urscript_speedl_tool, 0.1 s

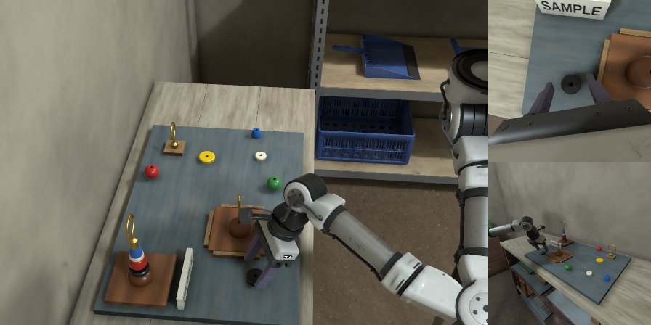R 16 991 732, -42 90 -12, -29 -1 96, 63. Base. Camera 1045, -1 68 73, 100 1 0

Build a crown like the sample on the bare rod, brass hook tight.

speedl(in_tool([-0.014, -0.001, 0.044, 0.00, 0.00, 0.00]), a=5)
rq_move(110)
set_base([0.000, 0.000, 0.00])
